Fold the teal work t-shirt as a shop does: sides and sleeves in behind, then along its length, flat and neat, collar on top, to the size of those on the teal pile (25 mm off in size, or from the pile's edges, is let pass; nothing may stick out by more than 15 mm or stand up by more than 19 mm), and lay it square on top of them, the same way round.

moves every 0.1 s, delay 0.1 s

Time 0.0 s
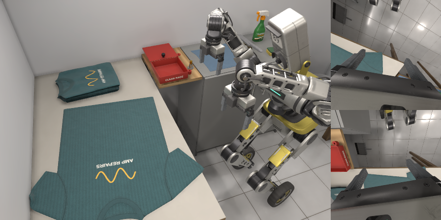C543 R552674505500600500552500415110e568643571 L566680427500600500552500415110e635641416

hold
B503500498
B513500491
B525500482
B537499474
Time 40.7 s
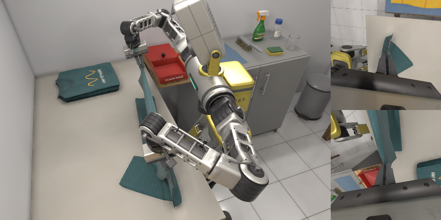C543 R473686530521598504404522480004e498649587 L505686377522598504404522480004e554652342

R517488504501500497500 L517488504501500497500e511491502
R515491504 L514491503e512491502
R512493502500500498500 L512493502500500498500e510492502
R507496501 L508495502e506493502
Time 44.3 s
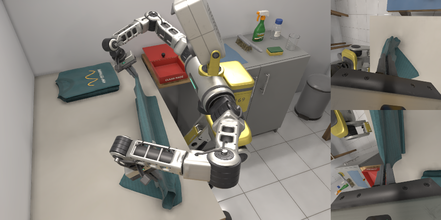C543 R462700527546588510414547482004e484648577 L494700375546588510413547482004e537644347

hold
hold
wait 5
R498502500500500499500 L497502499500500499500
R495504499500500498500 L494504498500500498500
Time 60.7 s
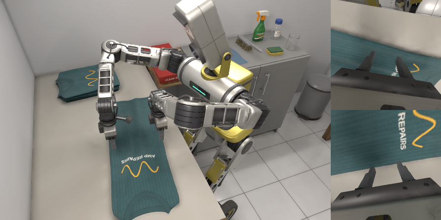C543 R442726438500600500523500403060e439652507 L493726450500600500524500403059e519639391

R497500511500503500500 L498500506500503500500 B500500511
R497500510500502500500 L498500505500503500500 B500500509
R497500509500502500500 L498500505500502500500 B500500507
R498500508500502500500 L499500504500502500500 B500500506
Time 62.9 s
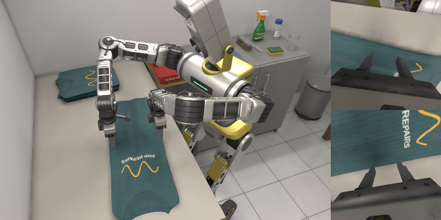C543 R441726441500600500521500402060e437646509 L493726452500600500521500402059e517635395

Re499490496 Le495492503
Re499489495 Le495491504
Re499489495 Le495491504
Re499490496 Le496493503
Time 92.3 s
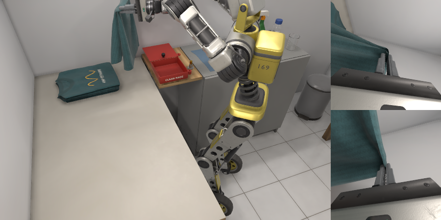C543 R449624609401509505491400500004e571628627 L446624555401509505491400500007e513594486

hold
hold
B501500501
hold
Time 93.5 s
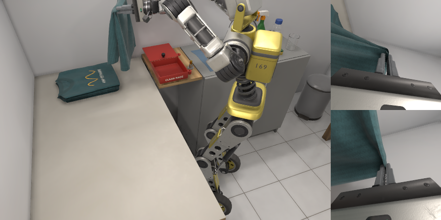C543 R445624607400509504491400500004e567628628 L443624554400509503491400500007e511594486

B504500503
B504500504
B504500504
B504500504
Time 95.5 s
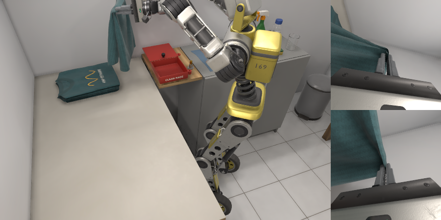C543 R444624606400509503491400500004e567628627 L443624553400509502491400500007e511594485

hold
hold
hold
hold
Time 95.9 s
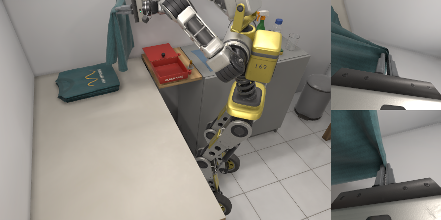C543 R444624606400509503491400500004e567628627 L443624553400509502491400500007e511594485

hold
hold
B499500499
B497500497
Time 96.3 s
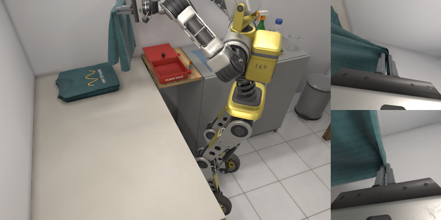C543 R444624606400509503491400500004e567628627 L443624553400509503491400500007e511594485

B495500495
B495500496
B501500501
hold
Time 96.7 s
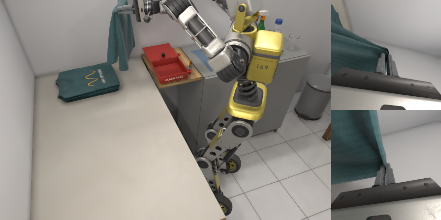C543 R447624607401509504491400500004e569628627 L445624554400509504491400500007e512594485

R497502500
R500500500
hold
hold
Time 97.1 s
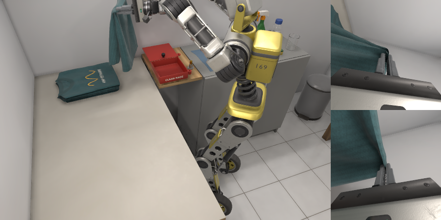C543 R446624607400509504491400500004e568628627 L444624554400509503491400500007e512594485

hold
hold
R501499500
L500499500
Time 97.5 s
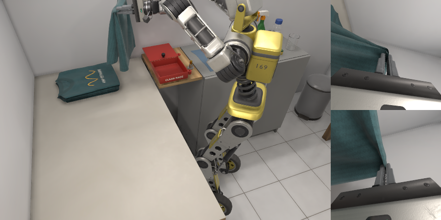C543 R446624607400509504491400500004e569628627 L444624554400509503491400500007e512594485

R500499500e500501499 Le502504498
Re500503498 Le503508497
Re500505498 Le503509497
Re500505497 Le503510497
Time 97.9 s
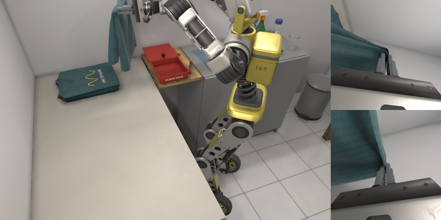C543 R446624607400509504491400500004e569629626 L444624554400509503491400500007e512597485

Re500506497 Le504512497
Re500507496 Le504514497
Re500507496 Le504514497
Re500508496 Le504514497
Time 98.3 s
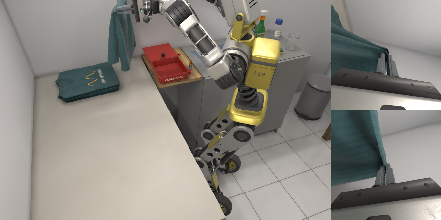C543 R446624607401509504491400500004e569632625 L444624554400509503491400500007e514602483

Re499508496 Le504514497
Re499508495 Le504514498
Re499507496 Le504513499
Re500506497 Le503511499
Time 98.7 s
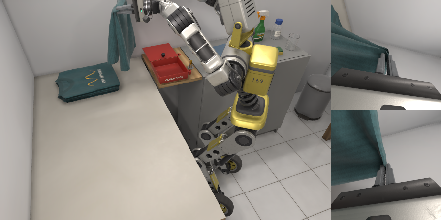C543 R446624607401509504491400500004e568636623 L444624554400509503491400500007e516609482

R500500500e500505497 L500500500e502508499
Re499504498 Le501506500
hold
hold
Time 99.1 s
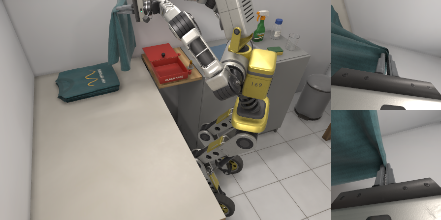C543 R446624607401509504491400500004e568637622 L444624554400509503491400500007e516611482

hold
B500500503
B500500511
B500500523
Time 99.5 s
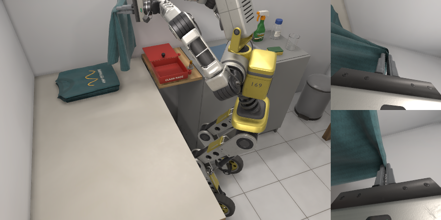C543 R445624606400509503491400500004e566637622 L444624553400509502491400500007e517611481

B500500534
R499500498 L500500498 B500500543
B500500552
L500500499 B500500560
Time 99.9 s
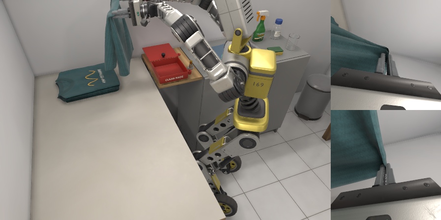C543 R434624588401509492491400499004e551637617 L439624535401509491491400499007e520611471

R500500499 B500500566
L500500499 B500500571
B500500574
B500500576
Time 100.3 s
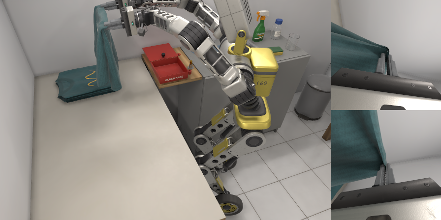C543 R420624553405509471491400497004e528637605 L436624502405509471492400497007e529611456

R500499500 B500500577
B500500577
L500500500500499500500 B500500574
B500500570
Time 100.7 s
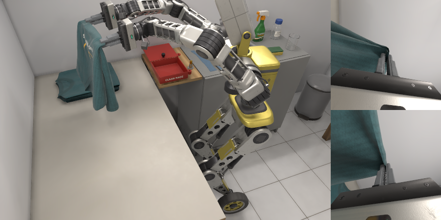C543 R414624511414509450492400495004e506637587 L441624465414509449492400495007e542611443

B500500564
B500500557
B500500549
L500500501 B500500541
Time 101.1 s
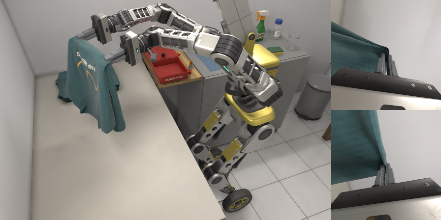C543 R416624477425509434493400494004e493637570 L452624437426509433493400494007e554611435

R500500502 B500500531
L500500502 B500500520
B500500509
R500500502 L499499502 B503500496
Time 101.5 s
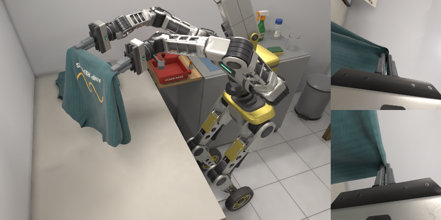C543 R419624462431509428494400493004e489637564 L458624426432509427494400493007e559611433

B510500479
R498500502 L499501501500501500500 B518500462
L498502501 B525499448
R499500501 B529498440
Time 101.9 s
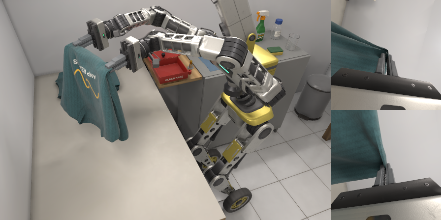C543 R411624475425509434493400494004e489637572 L447624435426509434493400494007e545611433

L499499502 B531498438
R500500501 B528499442
B523499452
L502499499 B516499467
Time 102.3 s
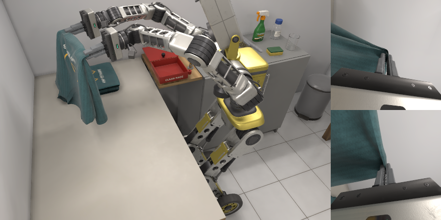C543 R396624504415509449492400495004e491637584 L424624458415509448492400495007e522611439

R501499499 B507500485
R501499497 L501499497
B500500500
B501500497
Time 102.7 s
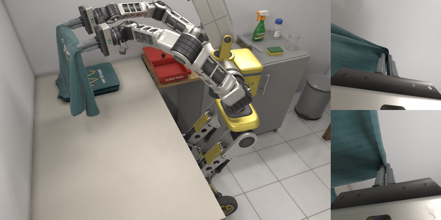C543 R394624510413509452492400495004e492637586 L420624463413509452492400495007e518611439

B502500495
B503500493
B504500492
B505500491
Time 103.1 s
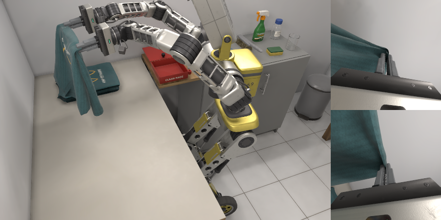C543 R394624513412509454492400495004e492637587 L418624466412509453492400496007e516611440

B506500490
B506500488
B506500487
B506500486
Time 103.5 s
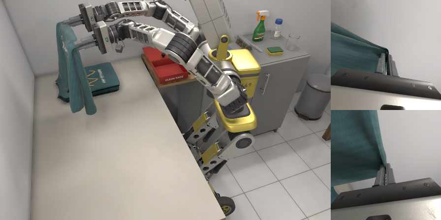C543 R392624519410509457492400496004e493637590 L415624471410509456492400496007e512611442

B507500486
B508500485
B508500484
B508500484
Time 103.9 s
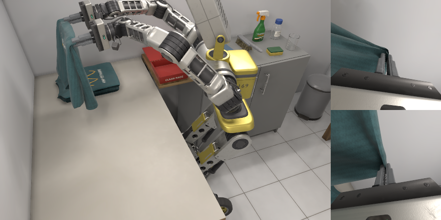C543 R390624527408509461492400496004e494637593 L411624477409509461492400496007e506611444

B508499483
B508499483
B508500483
B508500483
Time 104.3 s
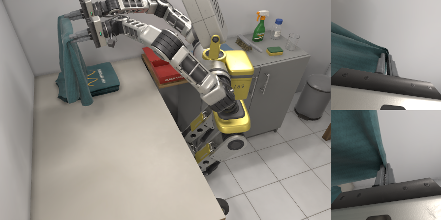C543 R388624536406509466491400496004e495637597 L406624486407509465492400497007e499611447

B509500483
B509500483
B508500483
B507500484
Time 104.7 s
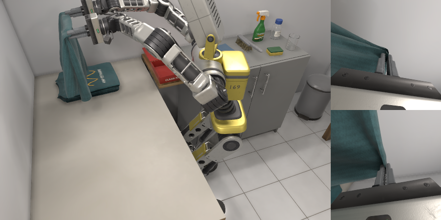C543 R386624545405509471491400497004e497637600 L402624494405509470491400497007e493611451

B507500485
B507500485
B507500486
B506500487
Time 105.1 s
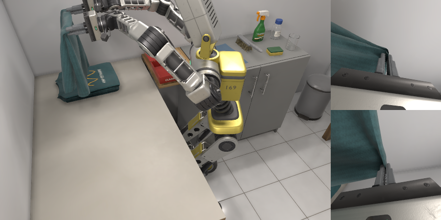C543 R386624553403509476491400497004e499637603 L399624501404509475491400497007e488611454

B506500488
B505500490
B504500491
B504500492
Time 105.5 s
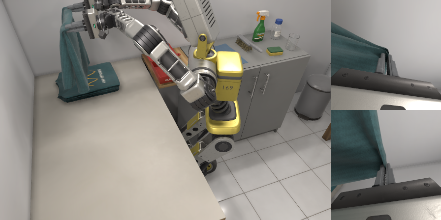C543 R385624559403509479491400498004e500637605 L397624507403509478491400498007e484611456

B503500493
B503500495
B502500497
B501500498
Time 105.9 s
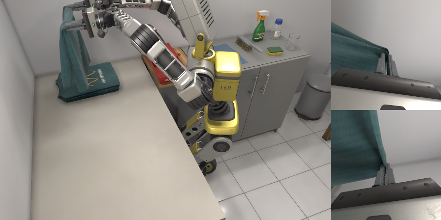C543 R385624563402509481491400498004e500637606 L396624510402509480491400498007e482611458

hold
hold
hold
hold
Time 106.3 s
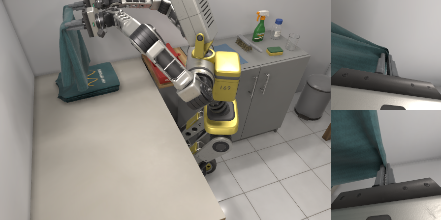C543 R385624563402509481491400498004e501637606 L396624511402509480491400498007e482611458

hold
hold
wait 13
B500500505
B500500518
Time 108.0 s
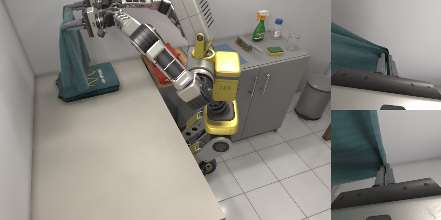C543 R385624563402509481491400498004e500637606 L396624510402509480491400498007e482611457

R500500499 L500500499 B500500534
R499500497 B500500548
L500500498 B500500559
L500500498 B500500565
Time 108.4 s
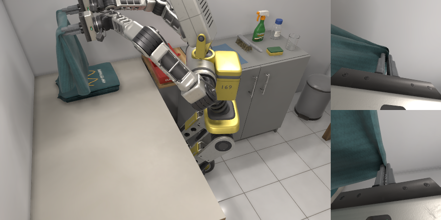C543 R378624543405509470491400497004e486637597 L395624492405509469492400497007e489611448

R500499499 B500500568
B500500567
B500500561
B500500551
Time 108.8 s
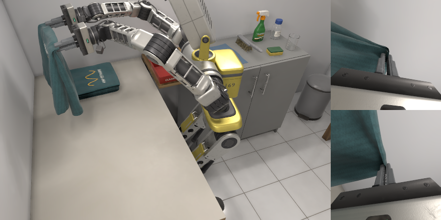C543 R373624505413509451492400495004e467637581 L400624459414509450492400495007e500611436

R500500502 B500500539
L500499502 B500500525
R500500502
R500499503 L500500502 B501500500
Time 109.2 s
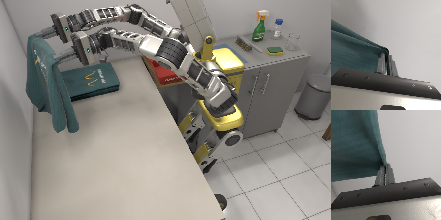C543 R373624487419509442493400494004e460637574 L404624444419509442493400494007e505611432

B503500498
B504500500
B506500501
B507500500
